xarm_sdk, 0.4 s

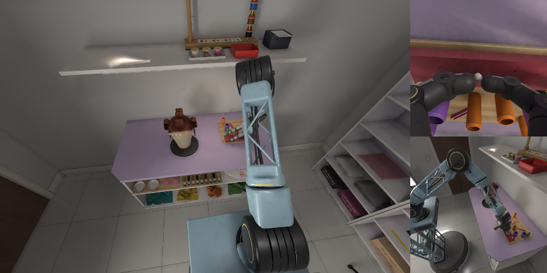R 770 -243 50, 26 0 -97, 0 100 0, 6, tips 0 -16 158, 30 121 160, 0 13 160, -30 124 157. Base. Camera 18 191 938, 66 -10 -74, -15 -99 0
arm.set_servo_cartesian([769.9, -243.3, 50.0, 179.8, 14.8, -179.9])
arm.set_gripper_position(34)
arm.move_thumb(0.0, -16.1, 158.1)
arm.move_index(30.3, 121.3, 160.1)
arm.move_middle(0.0, 13.3, 159.9)
arm.move_ring(-30.3, 124.2, 157.3)
base.move(0.0, 0.0, 0.0)

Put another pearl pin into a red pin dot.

arm.set_servo_cartesian([769.9, -243.3, 49.9, 179.8, 14.8, -179.9])
arm.set_gripper_position(0)
arm.move_thumb(0.0, -13.7, 156.6)
arm.move_index(30.3, 123.0, 158.3)
arm.move_middle(0.0, 7.5, 157.6)
arm.move_ring(-30.3, 122.2, 159.3)
